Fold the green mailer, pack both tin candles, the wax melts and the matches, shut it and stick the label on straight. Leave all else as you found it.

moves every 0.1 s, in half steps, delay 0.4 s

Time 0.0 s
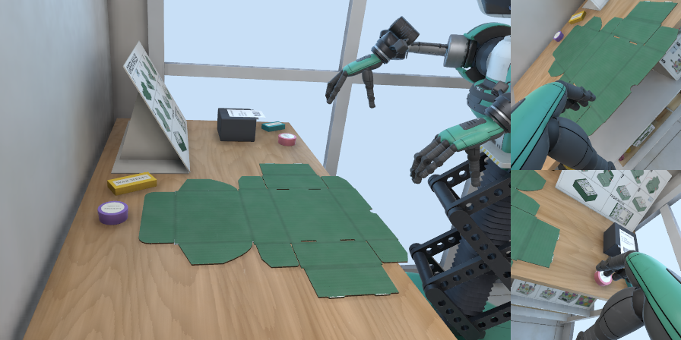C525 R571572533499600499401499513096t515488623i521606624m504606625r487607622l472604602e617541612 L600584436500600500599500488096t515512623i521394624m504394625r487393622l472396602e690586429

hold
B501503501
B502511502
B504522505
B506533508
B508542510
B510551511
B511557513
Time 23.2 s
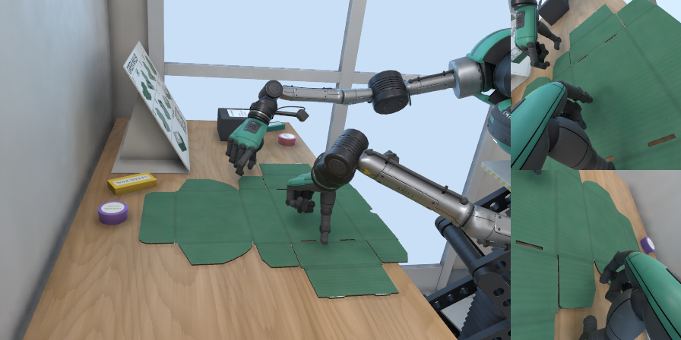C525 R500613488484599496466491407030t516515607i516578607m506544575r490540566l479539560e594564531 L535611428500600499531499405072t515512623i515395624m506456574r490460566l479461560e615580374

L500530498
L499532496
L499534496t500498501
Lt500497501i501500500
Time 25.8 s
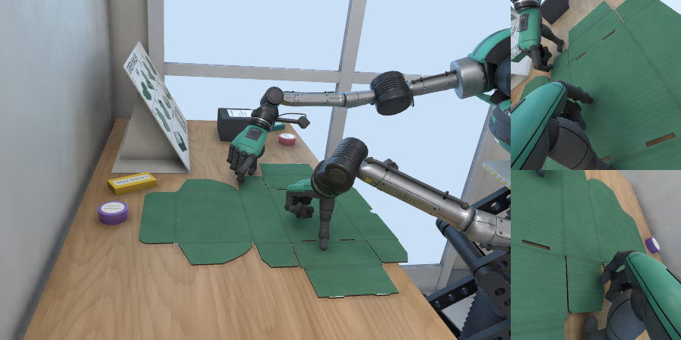C525 R501617487483599496466491406030t515516607i516578607m506544575r490540566l479539560e594564528 L535615428498600501531501405074t515515622i515396624m506456574r490460566l479461560e615581375

R495506497 Lt499486504
Lt499485504
R497506493500500498500
R498506491 Lt499484504
R496508489
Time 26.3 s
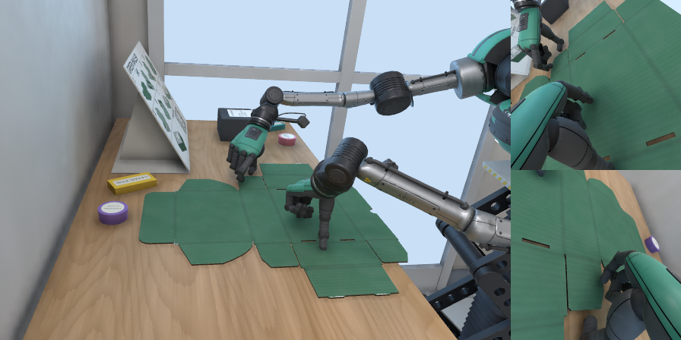C525 R501617487483599496466491406030t516516607i516578607m506544575r490540566l479539560e594564528 L535615428499600500531501405073t515515622i515396624m506456574r490460566l479461560e615581374

R494508488
R494506488t501500500 Lt499483504
R496506489
R497506487
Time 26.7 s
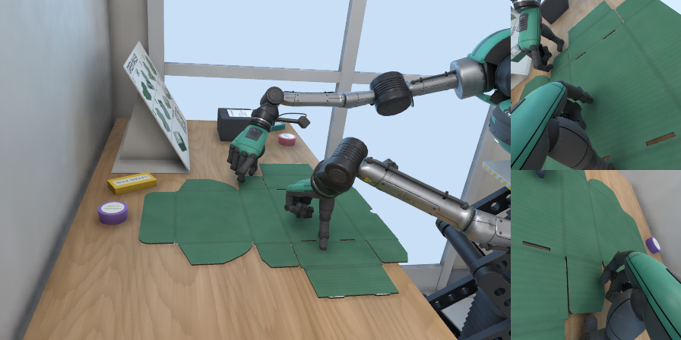C525 R501617486484599496466491407030t516516607i516578607m506544575r490540566l479539560e594565528 L535615428499600500531501405073t515514622i515396624m506456574r490460566l479461560e615581374

R497508485 Lt499482504i501513503
R496508481
R494506499t503502500 Lt499481505
hold
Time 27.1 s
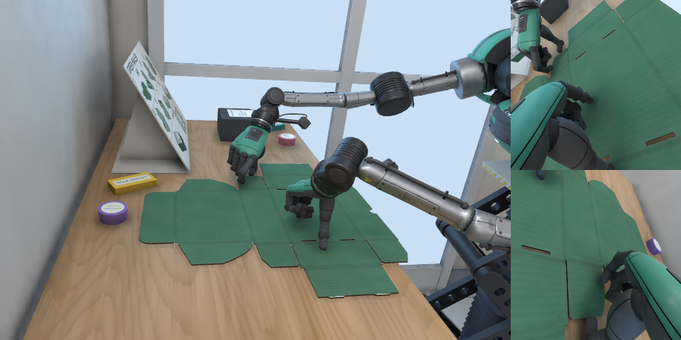C525 R501617485484599497466491406031t515515607i516578607m506544575r490540566l479539560e594565528 L535615428499600500531501405073t515514622i515396624m506456574r490460566l479461560e615581374

Rt504502499 Lt500480505
Rt503502499
hold
hold
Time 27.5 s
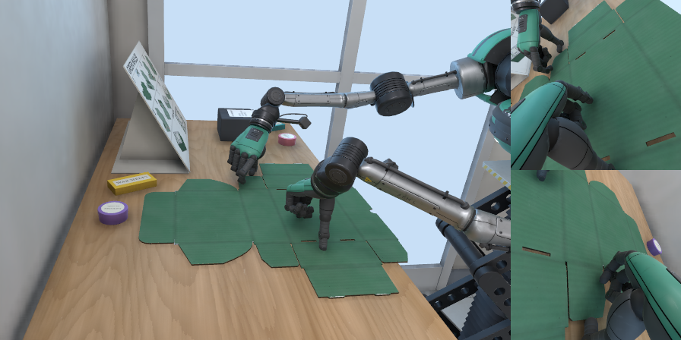C525 R501617485484599497466491406031t515515607i516578607m506544575r490540566l479539560e594565527 L535615428499600500531501405073t515514622i515396624m506456574r490460566l479461560e615581374

Lt499480504
R496504493500500498500
R494502490
R494496488
R495484487t503501499
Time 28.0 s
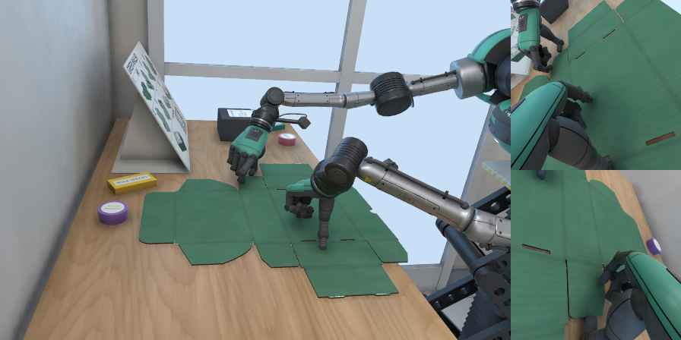C525 R501617485484599497466491406030t516516607i516578607m506544575r490540566l479539560e594565528 L535615428499600500531500405072t515513622i515395624m506456574r490460566l479461560e615581374

R495472485 Lt499479505
R497462477
R499456467 Lt499478505
R501454451496500501500
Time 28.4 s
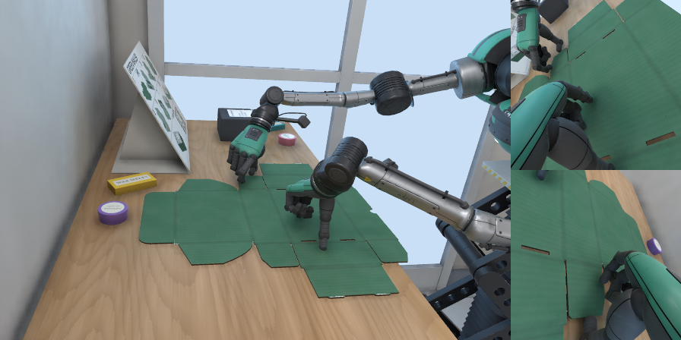C525 R501617485484599497466492406030t516515607i516578607m506544575r490540566l479539560e594564527 L535615428499600500531500405073t515514622i515395624m506456574r490460566l479461560e615581374

R504462437489500502500
R506476430485500505500
R507496424483500504500
R505514425485502505500 L499542496
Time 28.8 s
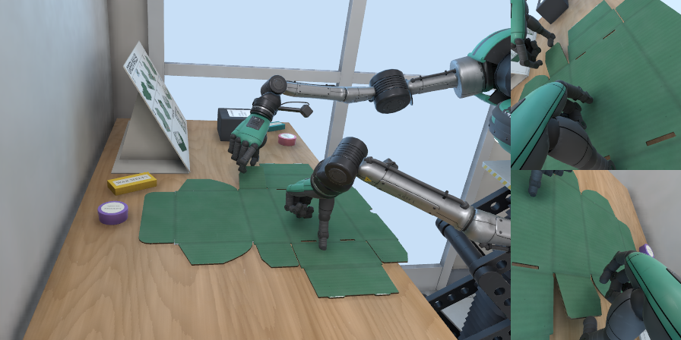C525 R502607483484599497466492406031t516515607i516578607m506544575r490540566l479539560e594563529 L535615428499600500531500405072t515513623i515396624m506456574r490460566l479461560e615581374

R504516431487502503500t500500499 Lt500479504
R506528431
R505538435500500500500t499499500
R504550446504500499500t498499500 Lt500480504
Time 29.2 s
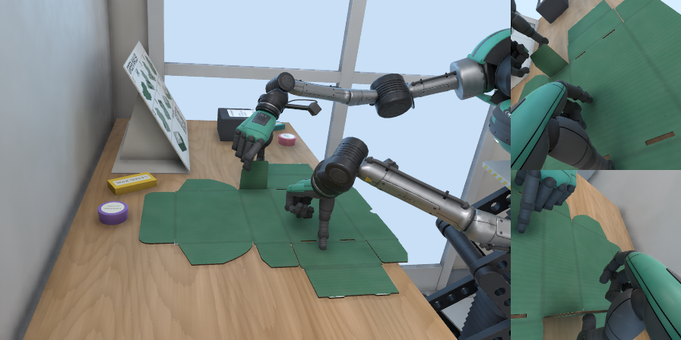C525 R504602468481597487467481407029t518517607i516578607m506544575r490540566l479539560e595566528 L535615428499600500532500405072t515512623i515395624m506456574r490460566l479461560e615581374

R501552461t498498500
R499548477502500499500e500498482
R496534489
hold
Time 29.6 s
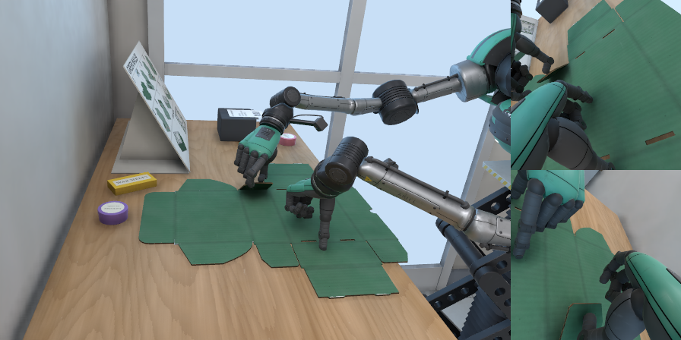C525 R506607455480597484467478408029t518517607i516578607m506544575r490540566l479539560e596569522 L535615428499600499531500405072t515513623i515395624m506456574r490460566l479461560e615581374

R493510503t500498500
R489488510 L499542498501502496500
R488466526498500500500e496496536 Li502514504
R486450544496500501500
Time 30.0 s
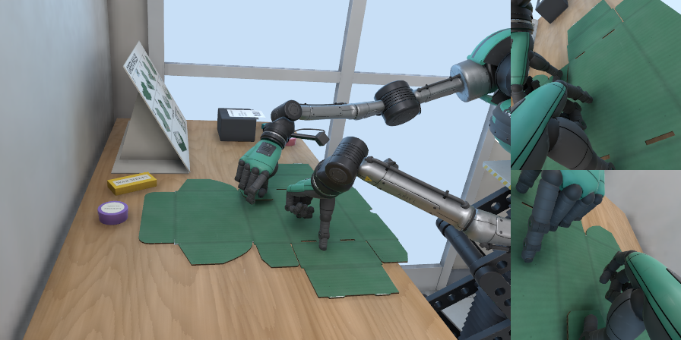C525 R507613451480597486467479408029t516516607i516578607m506544575r490540566l479539560e596568517 L535615428499600499531500405072t515513623i515395624m506456574r490460566l479461560e615581374

R484458558496500501500 L501542496t500479504
R484474560
R498488553t500501500
R534492541500500498500
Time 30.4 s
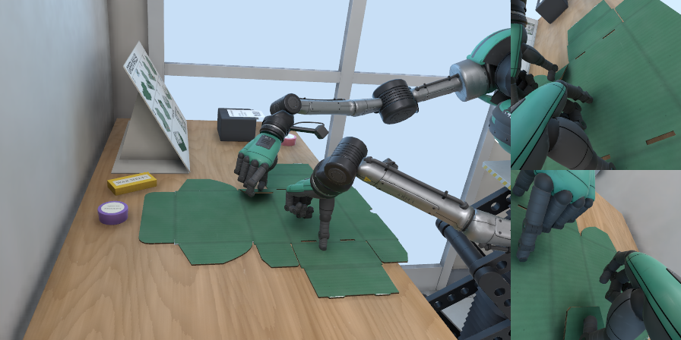C525 R506610453480597486467479408030t516515607i516578607m506544575r490540566l479539560e595568520 L535615428499600500531500405072t515513623i515395624m506456574r490460566l479461560e615581375

R568492534501502496500 Lt499479504
R589498533503506497500 Lt499480504
R596506530505510497500 Lt498481504
R597514523505514497500 Lt498482504
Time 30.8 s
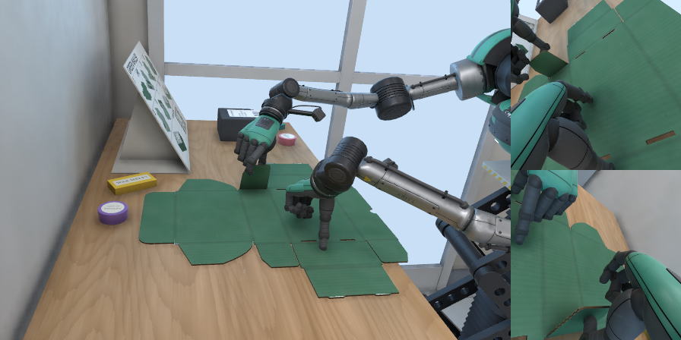C525 R506602466479596484467477408030t516516607i516578607m506544575r490540566l479539560e596568529 L535615428499600500531500405072t516513623i516395624m506456574r490460566l479461560e615581374

R593518513503520497500 Lt498483504
R589518496499528498500e561540545
R587516481496532501500e559544528 Lt498484504i501513503
R585514470493534503500
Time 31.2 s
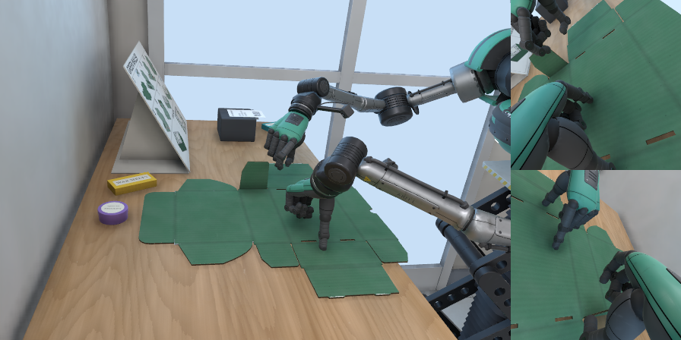C525 R525601473478597487462479410030t516516607i516578607m506544575r490540566l479539560e605578548 L535615428499600500531500405072t515513623i515395624m506456574r490460566l479461560e615581375

R583514468493534503500
R577514471489534504500
R570518473485532505500
R563522478481530504500
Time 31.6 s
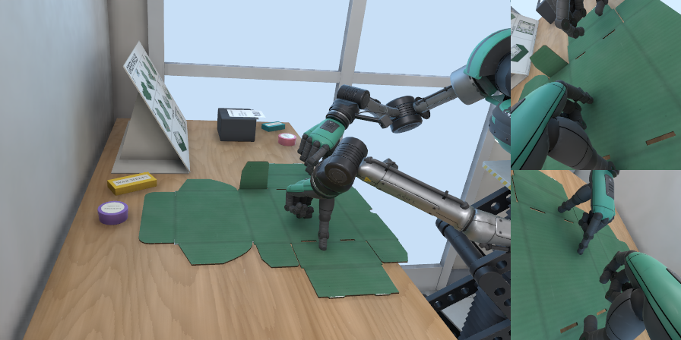C525 R544604472475596490445477420030t516516607i516578607m506544575r490540566l479539560e618586558 L535615428499600500531500405072t515513623i515396624m506456574r490460566l479461560e615581374

R554526480479528503500
R545532484481524504500
R536540486485518503500
R521552490491510502500
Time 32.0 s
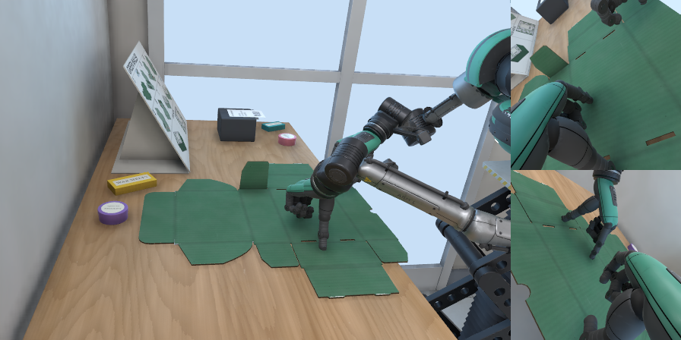C525 R560606467469594487429468437030t516516607i516578607m506544575r490540566l479539560e630595558 L535615428499600500531501405072t515513623i515396624m506456574r490460566l479461560e615581374

R507556496496504501500
R498540500
R496518499
hold
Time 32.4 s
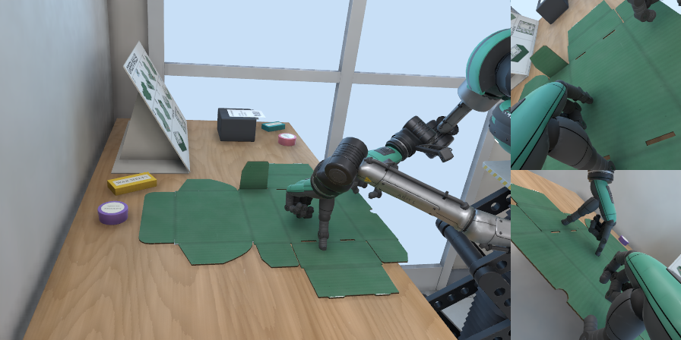C525 R569611464465591480422459452030t516516607i516578607m506544575r490540566l479539560e645603556 L535615428499600500531501405072t515513623i515396624m506456574r490460566l479461560e615581374

hold
Li502513503
hold
R492504498
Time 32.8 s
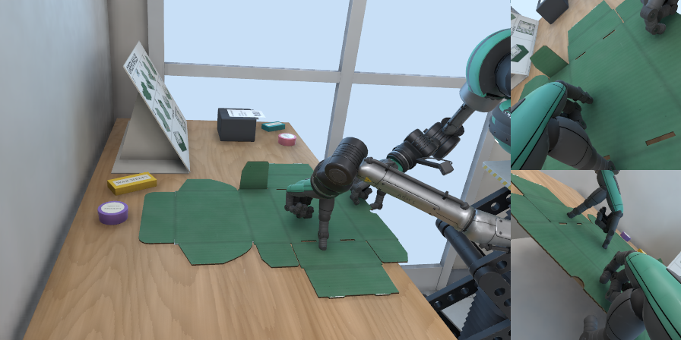C525 R570618464463591479422458454030t516516607i516578607m506544575r490540566l479539560e650604556 L535615428499600500531501405072t515513623i515396624m506456574r490460566l479461560e615581374

R488504497
R488504497 Lt498484503
hold
hold
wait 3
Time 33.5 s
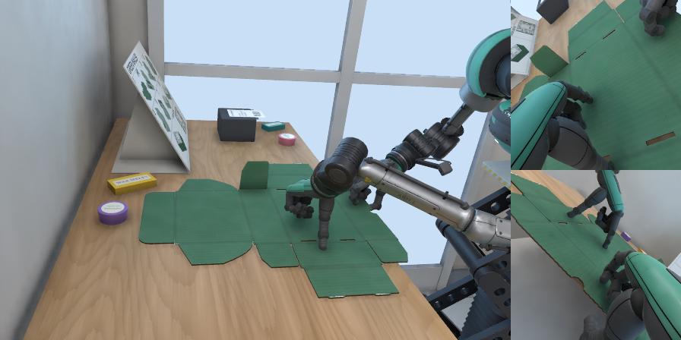C525 R570618464463591479422458454030t516516607i516578607m506544575r490540566l479539560e649605556 L535615428499600500531501405072t515513623i515396624m506456574r490460566l479461560e615581374

Lt498483504
hold
hold
Lt498482504
Li501513503
Lt499482504
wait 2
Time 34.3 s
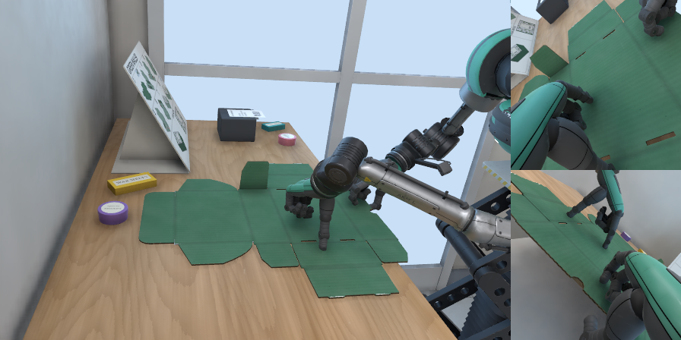C525 R570618464463591479422458454030t516516607i516578607m506544575r490540566l479539560e649605556 L535615428499600500531500405072t515513623i515396624m506456574r490460566l479461560e615581374

R470504495500502498500 Lt498484504
R448500492
R454488494501502496500 Lt499485503
R474474496503500495500
R482460498506500491500
R474448496507500489500
R460442497501500494500 Lt498486503
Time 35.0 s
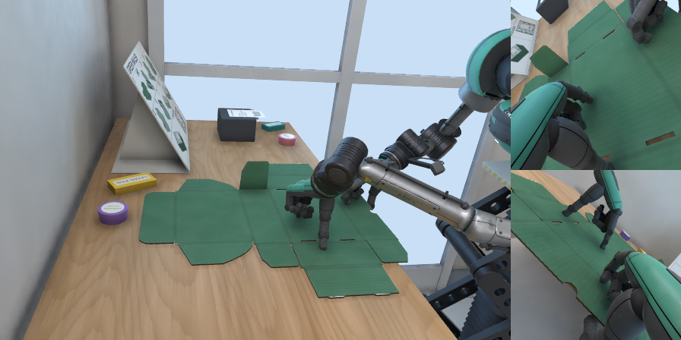C525 R564618463464591479421458455030t516516607i516578607m506544575r490540566l479539560e646605554 L535615428499600500531501405072t515513623i515396624m506456574r490460566l479461560e615581374

R445442499497500503500
R430454500494500509500t498502498 Lt499487503
R419468502496500507500e457480492 Lt498487503
R418490501500500498500t496503498e450476486
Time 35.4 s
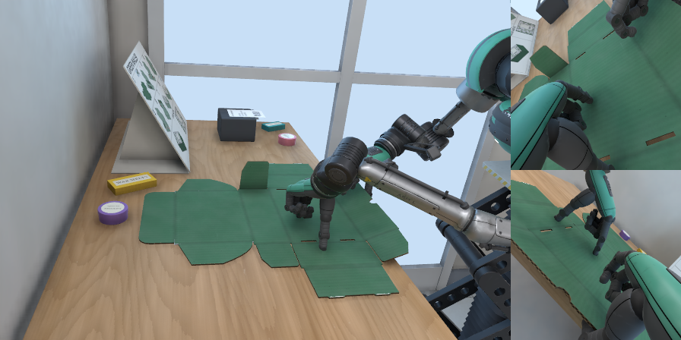C525 R561610463469593483419464454032t517514608i516578607m506544575r490540566l479539560e639604551 L535615428499600500531500405073t515514622i515396624m506456574r490460566l479461560e615581374

R420506500506500491500t495503498e445474479 Li503513503
R430522500507500487500
R443528499507500487500
R459532501506500491500t497501499 Li504513504
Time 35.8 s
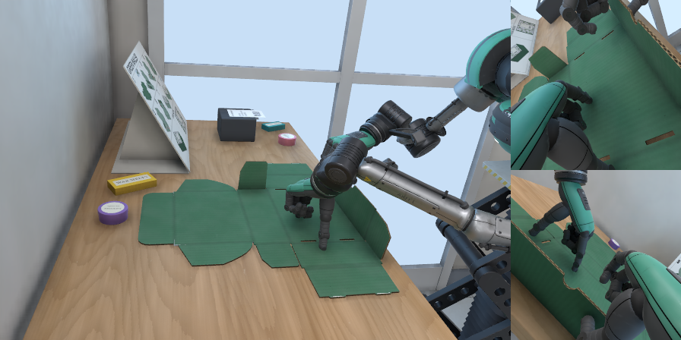C525 R549601463465591480420460455032t518514608i516578607m506544575r490540566l479539560e630601548 L535615428499600500532500405073t515514622i514396624m506456574r490460566l479461560e615581375

R469532499506500493500 Lt498488503
R475538502
R475546502
R479544501500500498500t498500499 Li505513503
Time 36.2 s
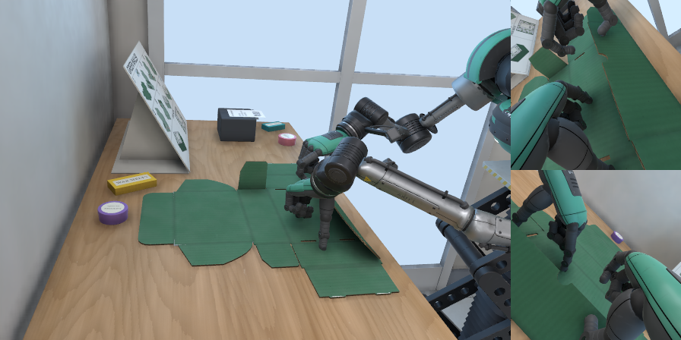C525 R538604463472595483418467453029t516517607i516578607m506544575r490540566l479539560e621596544 L535615428499600500532500405073t515514622i514396624m506456574r490460566l479461560e615581375

R483540502t498499500 L499544496t500489503
Rt498498500 L499546496
Rt498497500 Lt501490503i506512504
Rt498496501
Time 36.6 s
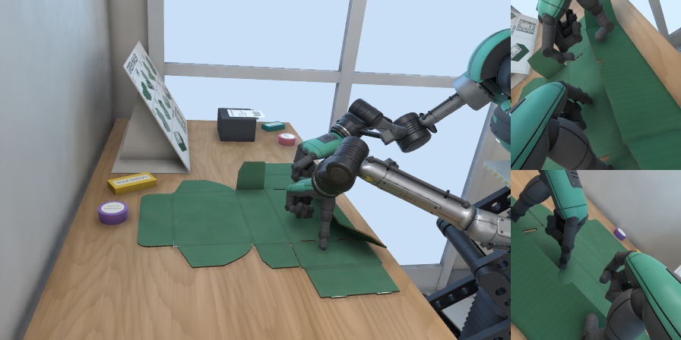C525 R536606463474596485417470453028t516518606i516578607m506544575r490540566l479539560e619595542 L535615428498600500532500405072t513513622i514396624m506456574r490460566l479461560e615581375

Lt502490502i506512503
Rt498496501 Lt502490503
R483534504t497492505i499504505
R484520507502496500500t496485512i499509513
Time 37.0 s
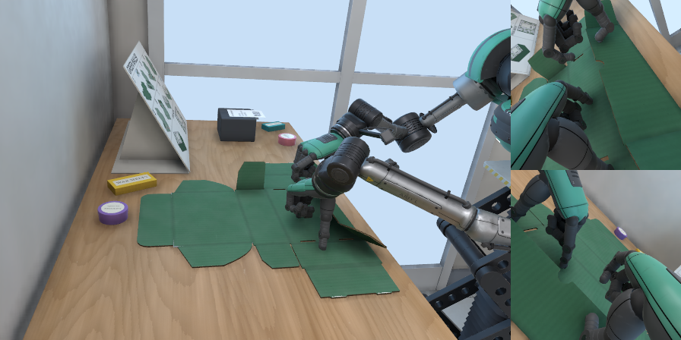C525 R536607463475596485417471453027t516518606i516578607m506544575r490540566l479539560e619595542 L535615428498600500532501405072t513513622i514397624m506456574r490460566l479461560e615581375

R489508510500494502500t495480517i500511517 Lt502491502
R505504513497496505500t494474515i500514512
R519508515496498509500t493474505i501513505
R528504511493498513500t496484498i500511500
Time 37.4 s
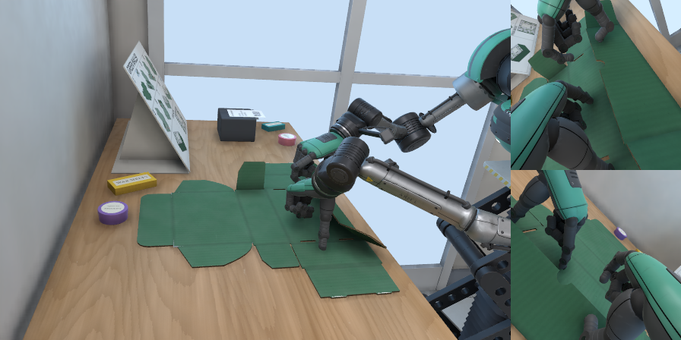C525 R536606463475596485417471453030t516517607i516579609m506544575r490540566l479539560e619595542 L535615428498600500532501405072t514513623i515397624m506456574r490460566l479461560e615581375

R533496508493498511500t499492497i500508498 L503546495
R532500505494500509500t502498498 L503544495
R527500508t502502501 Li502512503
R525498516t503504502i500503499 Lt499491502
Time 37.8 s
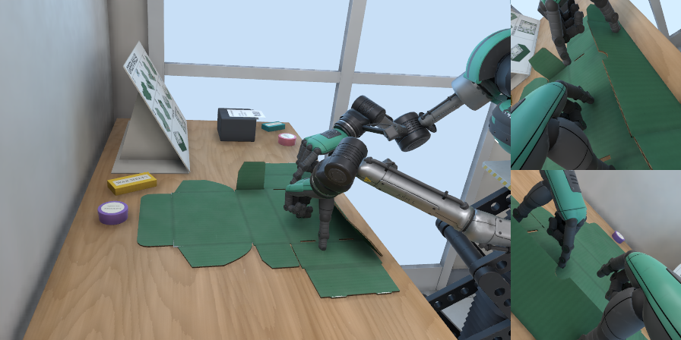C525 R539604465472594483419467451069t512487622i515599626m506544575r490540566l479539560e621596546 L534615428498600500532501405072t516514622i517397624m506456574r490460566l479461560e615581374

R521496525500494498500
R512500527496482501500 Lt498492502
R504504528491472504500t500501501 Li501512503
R502506527491468504500
